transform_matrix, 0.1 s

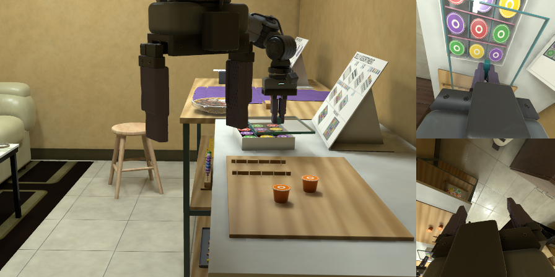R 578 -214 279, 0 0 -100, 0 -100 0, 94. L -33 513 93, 0 0 -100, 53 85 0, 11. Base. Camera 1000 -517 389, -78 58 -24, 60 80 1
right matrix: 1.000 0.000 -0.001 0.578 0.000 -1.000 0.001 -0.214 -0.001 -0.001 -1.000 0.279; gripper: 0.094
left matrix: -0.849 0.529 -0.001 -0.033 0.529 0.849 -0.004 0.513 -0.002 -0.004 -1.000 0.093; gripper: 0.011
base: 0.000 0.000 0.000

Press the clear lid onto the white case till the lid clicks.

right matrix: 1.000 0.000 -0.001 0.578 0.000 -1.000 0.000 -0.214 -0.001 0.000 -1.000 0.279
left matrix: -0.850 0.526 -0.001 -0.083 0.526 0.850 -0.004 0.524 -0.001 -0.004 -1.000 0.094; gripper: 0.000
